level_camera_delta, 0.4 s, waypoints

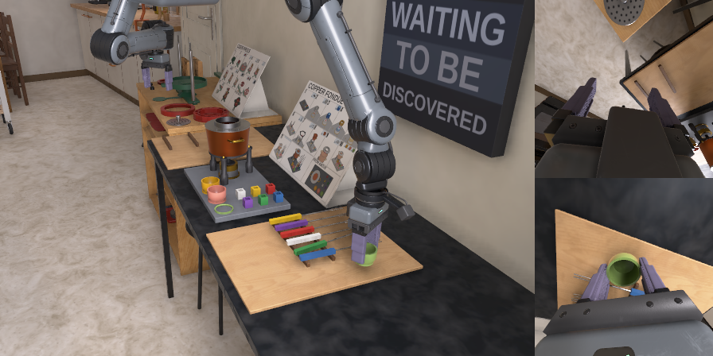R 220 581 899, 0 100 0, -61 0 -79, 53. L -422 437 1838, 0 100 0, 90 0 -44, 94. Base. Camera 633, 0 41 91, 100 -1 0

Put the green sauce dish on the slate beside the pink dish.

R431476551500500500492 L500500499 B500500500
